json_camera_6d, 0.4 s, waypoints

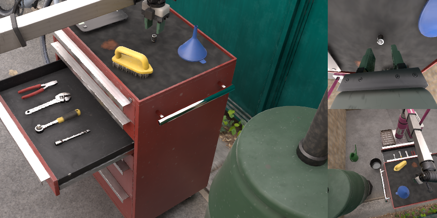R -36 -319 1663, -7 71 70, 83 43 -35, 42. Camera 1971, 7 -71 -70
{"arm": {"position": [-0.036, -0.319, 1.663], "rotation": [0.550, -0.554, 0.624, 0.832, 0.427, -0.355], "gripper": 0.042}}

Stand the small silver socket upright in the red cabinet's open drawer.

{"arm": {"position": [-0.029, -0.323, 1.673], "rotation": [0.551, -0.555, 0.623, 0.831, 0.427, -0.355], "gripper": 0.042}}
